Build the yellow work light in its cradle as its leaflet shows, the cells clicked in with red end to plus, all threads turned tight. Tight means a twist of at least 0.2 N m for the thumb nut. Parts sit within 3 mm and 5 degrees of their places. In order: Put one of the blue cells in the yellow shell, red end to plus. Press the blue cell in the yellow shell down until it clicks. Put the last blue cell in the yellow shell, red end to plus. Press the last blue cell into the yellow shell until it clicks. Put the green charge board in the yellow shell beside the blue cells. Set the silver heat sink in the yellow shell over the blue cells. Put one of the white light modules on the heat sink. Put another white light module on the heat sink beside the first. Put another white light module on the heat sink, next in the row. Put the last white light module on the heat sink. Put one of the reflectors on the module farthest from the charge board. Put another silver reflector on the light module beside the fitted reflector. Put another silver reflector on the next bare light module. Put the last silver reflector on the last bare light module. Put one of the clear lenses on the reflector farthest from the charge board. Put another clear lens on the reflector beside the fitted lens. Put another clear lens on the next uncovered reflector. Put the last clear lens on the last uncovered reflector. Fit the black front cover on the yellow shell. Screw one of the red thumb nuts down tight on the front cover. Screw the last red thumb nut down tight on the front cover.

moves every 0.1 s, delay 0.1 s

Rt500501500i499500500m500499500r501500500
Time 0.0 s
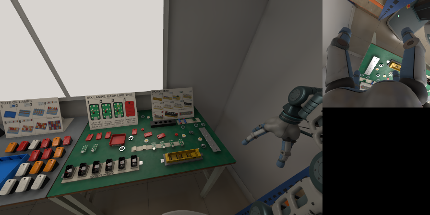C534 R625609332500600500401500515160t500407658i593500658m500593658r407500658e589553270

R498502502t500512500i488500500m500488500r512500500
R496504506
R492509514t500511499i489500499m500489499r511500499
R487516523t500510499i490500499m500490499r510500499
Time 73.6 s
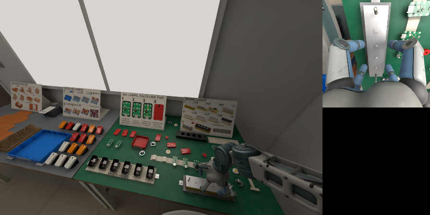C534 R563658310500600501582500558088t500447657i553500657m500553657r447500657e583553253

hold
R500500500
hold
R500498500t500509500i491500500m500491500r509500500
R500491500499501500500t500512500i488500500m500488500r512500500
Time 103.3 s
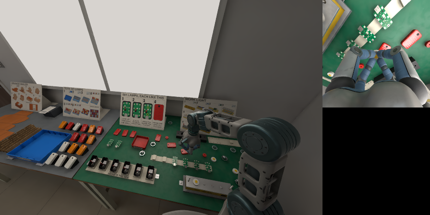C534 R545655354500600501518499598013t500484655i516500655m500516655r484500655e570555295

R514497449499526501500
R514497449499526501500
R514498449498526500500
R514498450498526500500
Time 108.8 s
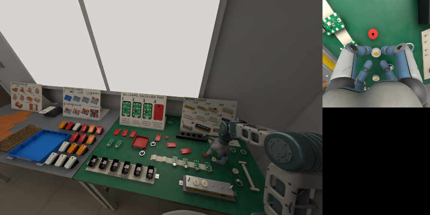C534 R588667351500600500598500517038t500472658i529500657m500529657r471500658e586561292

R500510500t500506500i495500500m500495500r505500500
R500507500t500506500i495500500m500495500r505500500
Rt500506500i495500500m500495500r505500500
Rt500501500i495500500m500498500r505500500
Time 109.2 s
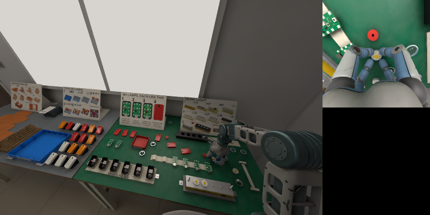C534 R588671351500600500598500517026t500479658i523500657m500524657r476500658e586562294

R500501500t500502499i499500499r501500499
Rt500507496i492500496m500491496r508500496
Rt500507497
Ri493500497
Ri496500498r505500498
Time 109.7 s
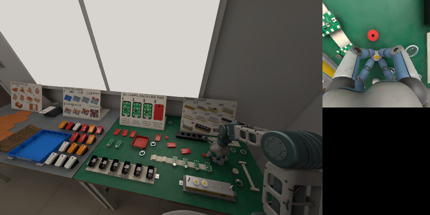C534 R588671351500600500598500517021t500482657i519500656m500522657r480500657e586562294

Ri496500499r504500499
Rt500503499i496500498m500495498r504500498
Rt500503499i495500498m500494498r505500498
Rt500504498i494500497m500493497r507500497
Ri493500496m500492496r508500496
Rt500506497i491500495m500490495r509500495
hold
Rt500507496i489500494m500488494r511500494
Rt500508496i488500494m500487494r512500494
Ri487500493m500486493r514500493
R500501500t500509495i486500492m500485492r515500492
R500500500t500510494i485500491m500484491r516500491
R500496500t500511494i483500490m500482490r517500490
R500490500
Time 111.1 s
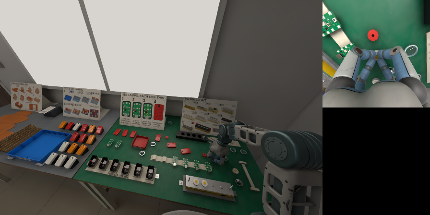C534 R588671351500600500598500517013t500486655i516500655m500518655r484500655e586562294

R498480497500498500500t500512493i481500489m500480489r519500489
R496471491500495500500
R490470479500492500500
R483478465500489500500
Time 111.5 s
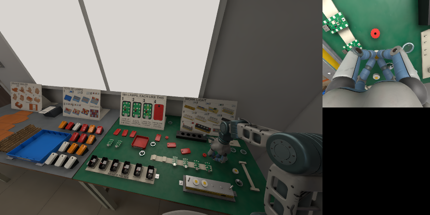C534 R587663349500600500598500521013t500486655i516500655m500518655r484500655e586559288

R479486456500487500500
R477491453499487500500
R477493452499487500500
R477494452499486500500
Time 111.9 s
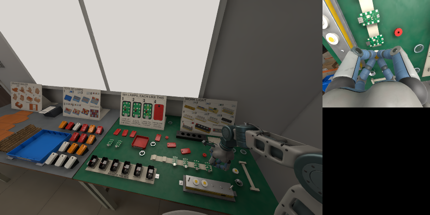C534 R579656332500600501593500538013t500486655i516500655m500518655r484500655e585554270

R478496454499487500500
R480499459499488500500
R485504470499491501500e502500479
R493510485e497499494
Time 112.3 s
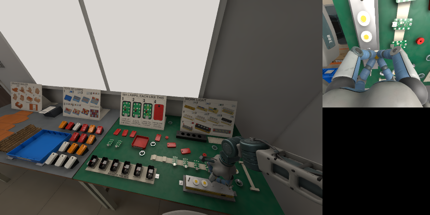C534 R570654313501600501584499554013t500486655i516500655m500518655r484500655e587553253

R498510495e495500504
hold
R500501500
hold
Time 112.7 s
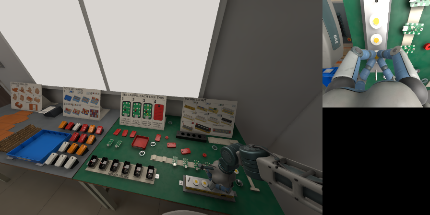C534 R568658309500600500582500558013t500486655i516500655m500517655r484500655e586552251

hold
hold
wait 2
R499503500
R498506500
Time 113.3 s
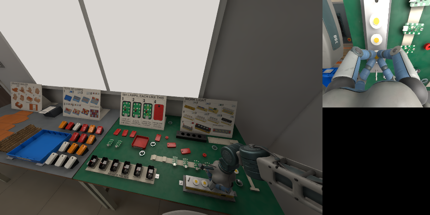C534 R568658309500600500582500557013t500486655i516500655m500517655r484500655e586552251

R498507500
R499507500
hold
R500502500
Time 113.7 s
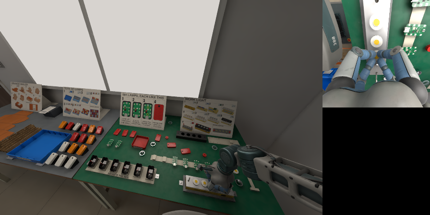C534 R568660309500600500582500557013t500486655i516500655m500517655r484500655e585553253

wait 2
R500500500t500510494i484500490m500483490r516500490
R500499500t500499499i496500497m500495496r504500497
Rt500487502i511500502m500509501r489500502
R500498500t500482503i516500503m500514502r484500503
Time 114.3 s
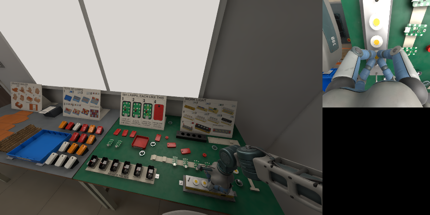C534 R568661309500600500582500557013t500486655i516500655m500518655r484500655e585553253

R500493500i518500503m500517503r483500503
R501486500t500492501i510500502m500510502r490500502
R504475502m500504501
R510468505r499500500
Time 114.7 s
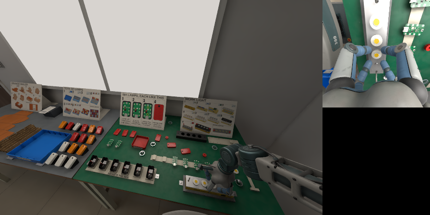C534 R568657309500600500582500557044t500468658i532500657m500532657r468500658e586552251

R524476512
R538489519
R545503522
R546512522
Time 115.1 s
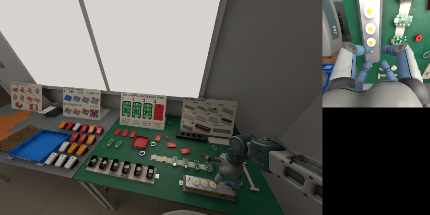C534 R577648314499600500582500557046t500468658i532500658m500532658r468500658e586553249

R546516522500500499500
R546517522
R546517522
R544518522
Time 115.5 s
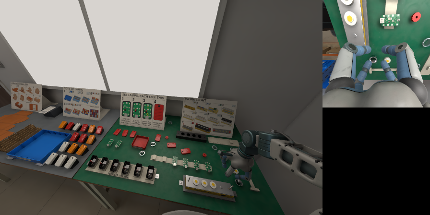C534 R597653323499600499582501558046t500468658i532500658m500532658r468500658e588553261

R538521519e516513528
R530523515
R517521507
R506516504
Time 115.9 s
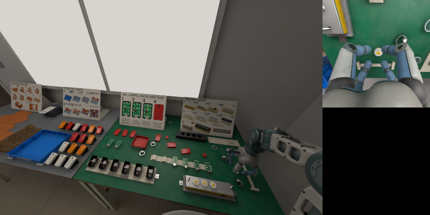C534 R613662331499600499582501558046t500468658i532500658m500532658r468500658e594558274

R500509501
hold
hold
hold
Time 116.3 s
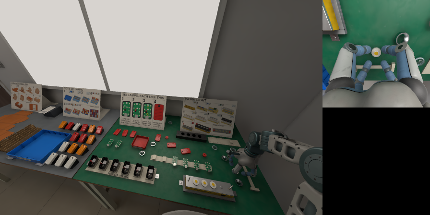C534 R614666332500600500582500558046t500468658i532500658m500532658r468500658e595559276

hold
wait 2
R500502500t500506500i494500500m500495500r505500500
R500505500
R500510500t500506500i494500500m500494500r505500500
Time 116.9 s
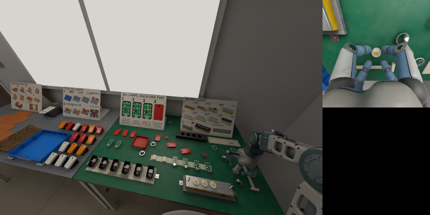C534 R614667332500600500582500557041t500471658i530500658m500531658r469500658e595559276

R500512500t500506500i494500500m500494500r505500500
R500510500t500506500i494500500m500494500r505500500
R500507500t500506500i494500500m500494500r505500500
Rt500506500i494500500m500494500r505500500
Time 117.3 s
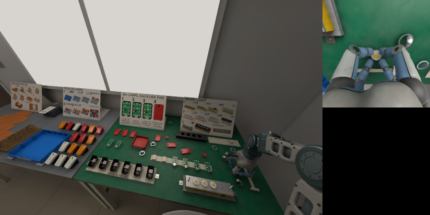C534 R614671332500600500582500557027t500478658i523500658m500524658r475500658e596561279

Rt500501500i499500500m500499500r505500500
Rt500504498i495500498m500495498r504500498
Rt500507496i490500495m500490495r508500496
Rr507500496
Rt500506498i491500496
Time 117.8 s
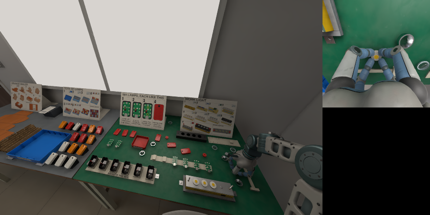C534 R614671332500600500582500558021t500481657i520500657m500521657r479500657e596561279

R501502500r505500498
Rt500502499i496500498r504500498
Ri495500497m500494497r505500498
Rt500503498i493500497m500493497r506500497
Rt500504498i492500496m500492496r507500497
Rt500505498i491500496m500491496r508500496
Rt500506497i490500495m500489495r509500495
Rt500507497i489500494m500488494r510500495
Ri487500493m500487493r512500494
Rt500508496i486500493m500486493r513500494
Rt500509496i485500492m500485492r514500493
R500501500t500510495i484500491m500484491r515500492
R500500500i483500490m500483490r516500491
R500496500t500511494i482500490m500482490r517500491
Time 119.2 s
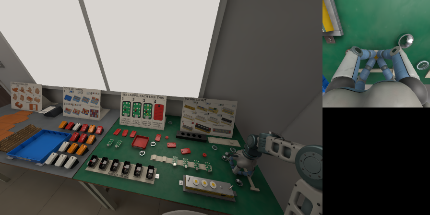C534 R614671332500600500582500558013t500485655i515500655m500516655r483500655e596561279

R500491500t500510495i483500491m500483491r516500492
R499482499t500508496i487500493m500487493r512500494
R495472497
R487467491
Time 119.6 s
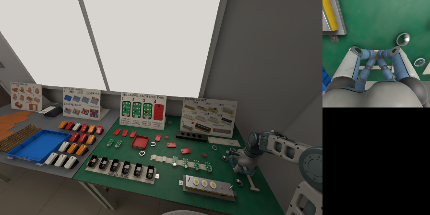C534 R614666332500600500582500557013t500485656i515500655m500516655r483500655e595559276

R476468483t500509495i485500491m500484491r515500492
R468473477t500511494i482500490m500482490r517500490
R463477474t500513493i480500488m500480488r519500489
R461480473
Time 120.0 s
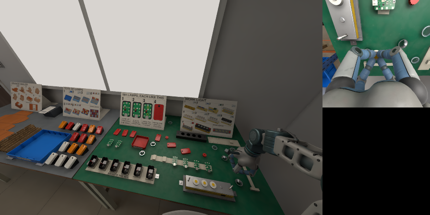C534 R603653324500600501582499557013t500485655i515500655m500516655r483500655e590554264

R461481474
R461487474
R461497473
R467511477
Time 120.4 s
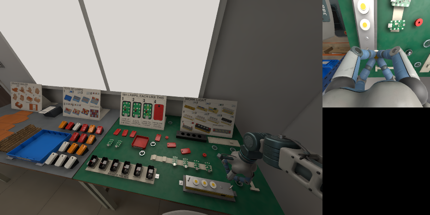C534 R587646313501600501582499557012t500485655i515500655m500516655r484500655e586553247

R479525486
R489529494
R496522497
R499512498e495499507
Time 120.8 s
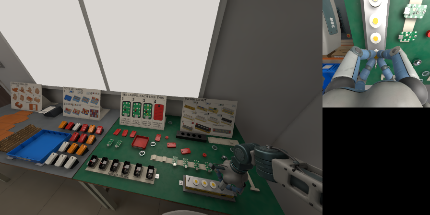C534 R579655307500600500582500558012t500485655i515500655m500516655r484500655e586553245

hold
R500501500
hold
hold
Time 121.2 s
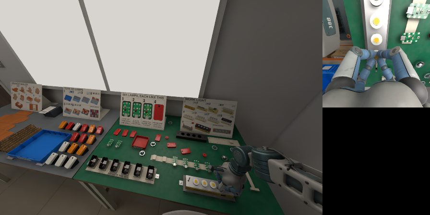C534 R579658307500600500582500558012t500485655i515500655m500516655r484500655e585553247

hold
hold
hold
R499503500
R499506500
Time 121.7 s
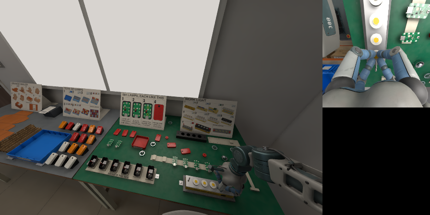C534 R579658307500600500582500558012t500485655i515500655m500516655r484500655e585553247

R499507500
R500507500
hold
hold
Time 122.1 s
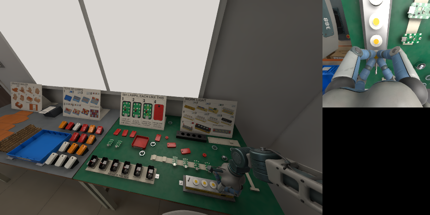C534 R579660307500600500582500557012t500485655i515500655m500516655r484500655e585553250

hold
Rt500510494i483500490m500483490r516500490
Rt500499498i497500496m500496496r503500496
R500499500t500486501i513500501m500511501r489500501
R500497500t500482502i518500502m500517502r483500502
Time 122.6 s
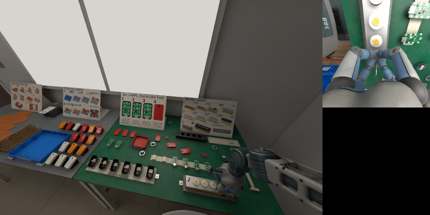C534 R579661307500600500582500557013t500485655i515500655m500516655r483500655e585553250

R500493500t500483503i519500504m500518504r482500504
R499486500t500492501i511500502m500511502r490500502
R495474502i504500501m500504501
R489466505500499500500i501500500m500501500
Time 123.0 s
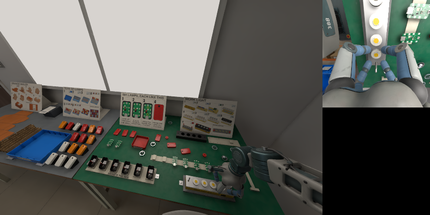C534 R579657307500600500582500557047t500467657i533500657m500532658r467500657e585553247

R475471512500497500500
R462482519499497500500
R454495523499497500500
R451503523500497500500e489501538
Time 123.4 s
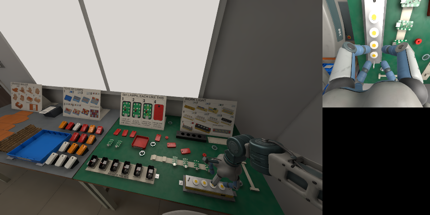C534 R569646312500600500580500560048t500466657i533500658m500533658r467500657e586553248

R451507523500497500500e484503539
R451507523500497500500
R451507524500496501500
R451507523501496501500
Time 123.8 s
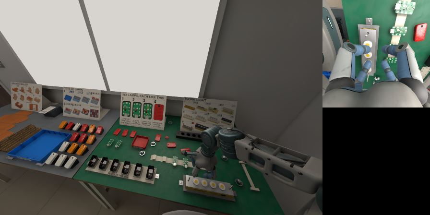C534 R548648322501600500578500563048t500466657i533500658m500533658r467500657e580553265

R451508523501497501500
R452508523500497501500
R452507524500497501500
R452507523501497501500
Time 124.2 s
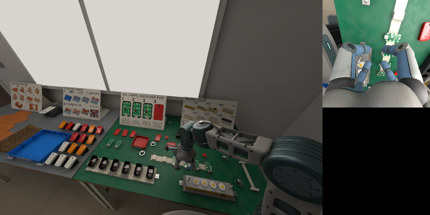C534 R527651332500600499574500567048t500466657i533500658m500533658r467500657e570556282

R451507523501497500500
R451507523501497500500
R452507524501497501500e465519529
R452507524501497501500
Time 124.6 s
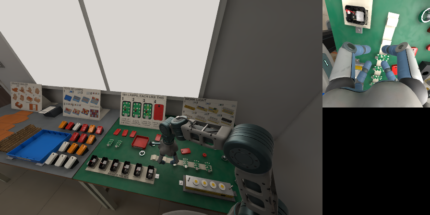C534 R506654341501600499571500570048t500466657i533500658m500533658r467500657e555562296

R452508523501497501500
R451508524501497501500
R452507523501497500500
R453507522501497500500
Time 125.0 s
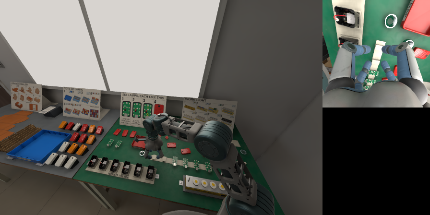C534 R485657351500600500568500573048t500466657i533500658m500533658r467500657e539571309

R458512520500497501500
R467516517500497501500
R481516510
R493514504
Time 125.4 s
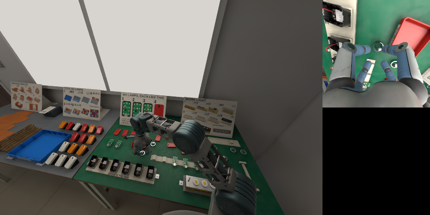C534 R468662360501600499565500576048t500466657i533500658m500533658r467500657e524579319

R500508501
R501503500
hold
hold
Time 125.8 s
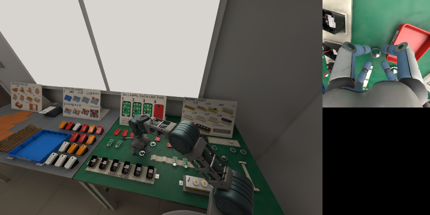C534 R466666361500600500564500576048t500466657i533500658m500533658r467500657e522581320

hold
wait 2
R500503500
R500506500
R500511499e500508500
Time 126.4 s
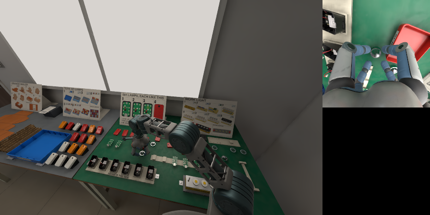C534 R466667361500600500564500576048t500466657i533500658m500533658r467500657e522581320

R500513499
R500512500
R500508500
R500504500
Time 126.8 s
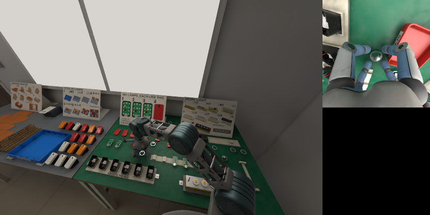C534 R466671360500600500565500576048t500466657i533500658m500533657r467500657e521584320

hold
hold
Rt500504500i495500500m500495500r505500500
hold
Ri495500500m500495500
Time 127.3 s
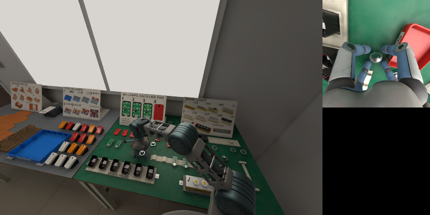C534 R466672360500600500564500576047t500467657i533500658m500533657r467500657e521584320

Rt500504500i495500500m500495500r505500500
Rt500504500i495500500m500495500r505500500
Rt500504500i495500500m500495500
Rt500504500i498500500m500495500r500500501
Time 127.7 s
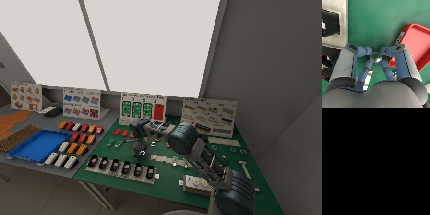C534 R466672360500600500564500576035t500472657i527500658m500526658r473500657e521584320

Rt500501499i496500498m500497498r504500498
Rt500503499i493500497m500493497r507500497
hold
Rt500503499m500494498
hold
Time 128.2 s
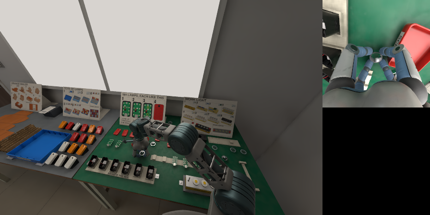C534 R466672360500600500564500576032t500473657i525500658m500525657r474500657e521584320

hold
R500498500
R500495500
R500491500
R501486499
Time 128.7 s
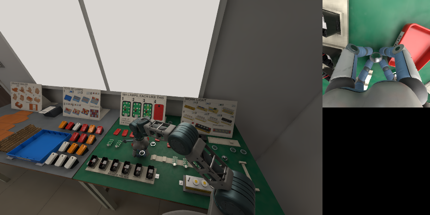C534 R466671360500600500564500576032t500473657i525500658m500525657r474500657e521584320

R505476497
R513469492500501500500
R526472485500503500500
R538479478500504500500
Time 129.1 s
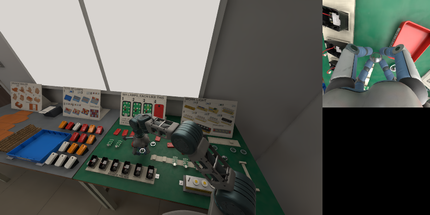C534 R468662359500600500565500576032t500473657i525500658m500525657r474500657e525579317

R543485475500504500500
R544487474500504499500
R545489473499504499500
R545489473499504500500
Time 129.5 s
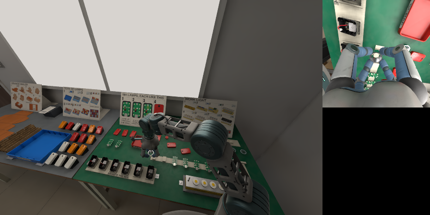C534 R485655349500600501569500572032t500473657i525500658m500525657r474500657e540569306

R545489473499504500500
R545489474499504499500e535486467
R545489474499503499500
R545488473499503499500
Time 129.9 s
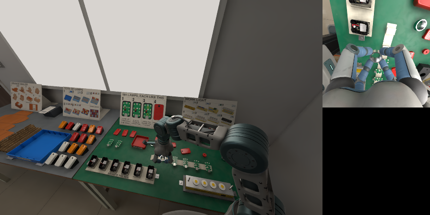C534 R504650338499600501573500568032t500473657i525500658m500525657r474500657e556561293

R545489473499504499500
R545489474499504499500
R545489474499504500500
R544490474499504500500
